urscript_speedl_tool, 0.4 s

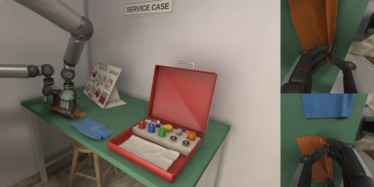R -402 444 952, -2 100 -3, -52 -3 -85, 0, tips 0 -7 143, 23 6 145, 0 11 147, -23 6 145. L -555 443 1045, 0 100 2, -53 2 -85, 0, tips 0 8 143, 23 -7 145, 0 -10 146, -23 -6 145. Base. Camera 481, 1 31 95, 100 -2 0

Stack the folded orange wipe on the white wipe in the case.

speedl(in_tool([0.002, -0.015, -0.080, 0.00, 0.00, 0.00]), a=5) # right
rq_move(255) # right
set_thumb([0.000, 0.000, 0.000]) # right
set_index([0.000, -0.003, 0.000]) # right
set_middle([0.000, -0.003, -0.001]) # right
set_ring([0.000, -0.002, 0.000]) # right
speedl(in_tool([0.000, -0.018, -0.080, 0.05, 0.00, 0.00]), a=5) # left
rq_move(255) # left
set_thumb([0.000, 0.000, 0.000]) # left
set_index([0.000, 0.000, 0.000]) # left
set_middle([0.000, 0.000, 0.000]) # left
set_ring([0.000, 0.000, 0.000]) # left
set_base([0.000, 0.000, 0.000])
